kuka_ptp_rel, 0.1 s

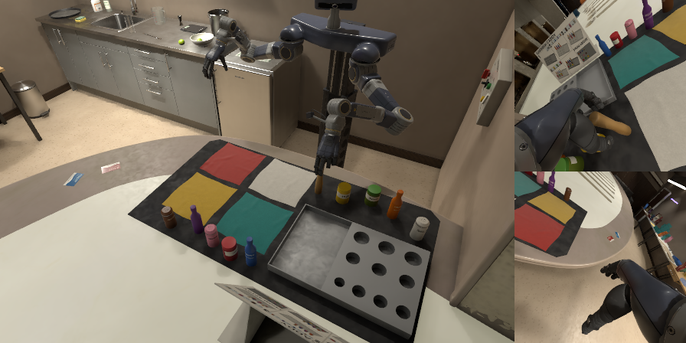R joints 82 77 -44 102 77 -100 8, 419 -421 259, 0 0 -100, 100 0 0, 96, tips 15 -12 123, 21 106 124, 4 106 125, -13 107 122, -28 104 102. L joints 59 73 -68 94 47 -86 44, 559 344 144, 0 0 -100, -94 -34 0, 57, tips 15 -11 124, 24 -83 126, 6 -83 125, -10 -40 67, -21 -39 60. Torso joints 660. Base. Camera 1396 844 989, -52 -53 -67, -69 72 -4

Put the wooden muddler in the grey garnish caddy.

L: GRIP(46.7)
